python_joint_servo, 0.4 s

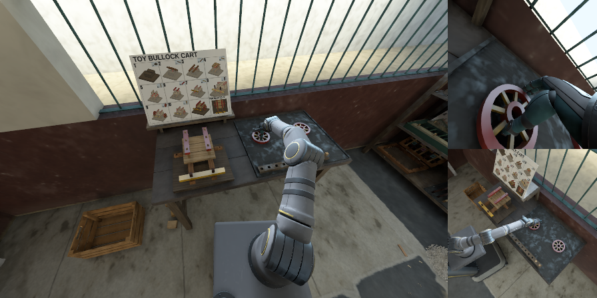R joints 26 64 30 59 -45 24 21, 697 -98 789, 5 0 -100, 99 -12 5, 69, tips 12 -2 105, 18 80 106, 3 78 105. Torso joints 479. Base. Camera 18 156 1448, 65 -2 -76, -3 -100 0
arm.servo_j([0.455, 1.125, 0.520, 1.036, -0.781, 0.419, 0.359])
arm.gripper.move(0.069)
arm.move_thumb(0.012, -0.002, 0.105)
arm.move_index(0.018, 0.080, 0.106)
arm.move_middle(0.003, 0.078, 0.105)
torso.move(0.479)
base.move(0.000, 0.000, 0.000)

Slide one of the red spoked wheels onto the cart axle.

arm.servo_j([0.468, 1.090, 0.539, 1.046, -0.765, 0.449, 0.342])
arm.gripper.move(0.054)
arm.move_thumb(0.013, 0.011, 0.106)
arm.move_index(0.018, 0.071, 0.106)
arm.move_middle(0.003, 0.073, 0.105)
